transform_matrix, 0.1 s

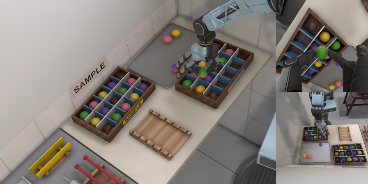R 535 -81 116, 5 2 -100, 87 49 6, 38, tips 0 -32 176, 30 111 167, 0 29 177, -30 111 167. Base. Camera 39 1065 1508, 39 -51 -77, -87 -48 -13
matrix: -0.487 0.872 0.054 0.535 0.873 0.487 0.024 -0.081 -0.006 0.059 -0.998 0.116; gripper: 0.038; thumb: 0.000 -0.032 0.176; index: 0.030 0.111 0.167; middle: 0.000 0.029 0.177; ring: -0.030 0.111 0.167
base: 0.000 0.000 0.000

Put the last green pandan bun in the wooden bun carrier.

matrix: -0.587 0.808 0.038 0.486 0.809 0.587 0.031 -0.089 0.003 0.048 -0.999 0.113; gripper: 0.023; thumb: 0.000 -0.030 0.175; middle: 0.000 0.025 0.177; ring: -0.030 0.111 0.168
